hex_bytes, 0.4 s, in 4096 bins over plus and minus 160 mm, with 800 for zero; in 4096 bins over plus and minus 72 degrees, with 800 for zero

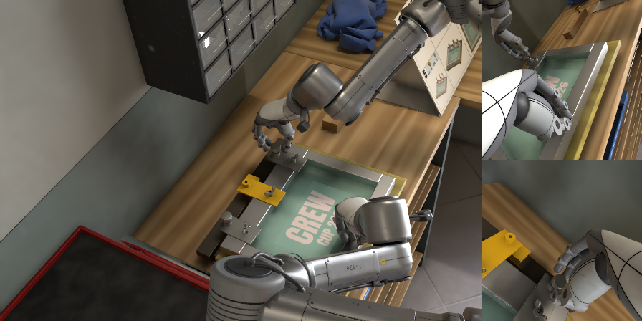R -27 1025 998, 1 100 1, -91 1 41, 26, tips 15 30 134, 26 72 135, 6 71 135, -11 43 68. L 136 1048 734, 0 100 1, 36 1 -93, 0, tips 18 -45 133, 24 -57 134, 6 -59 134, -11 -61 131. Base. Camera 1926, -8 73 68, 99 11 0

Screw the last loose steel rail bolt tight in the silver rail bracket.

7FB8048058067FF474BEF80080080080080080080080080080080180F800800800800800800F9A80080E801800800800800800800800800800800801801
